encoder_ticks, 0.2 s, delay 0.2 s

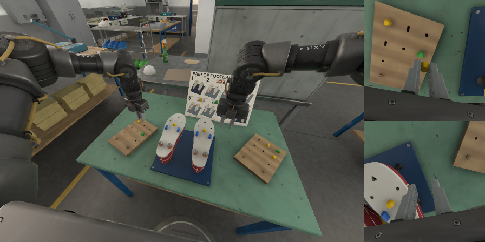R joints 116 14 -114 97 -70 23 5, 534 -122 192, 0 0 -100, -23 -97 0, 25. L joints 111 34 -119 93 -72 16 -55, 565 305 142, 1 0 -100, -37 -93 0, 14. Torso joints 673. Base. Camera 131 12 592, 70 12 -71, 16 -99 0
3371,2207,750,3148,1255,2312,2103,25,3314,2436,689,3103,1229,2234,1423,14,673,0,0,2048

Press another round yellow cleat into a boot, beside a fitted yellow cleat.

3351,2328,683,3151,1273,2273,2100,25,3371,2307,709,3111,1230,2310,1651,0,673,0,0,2048
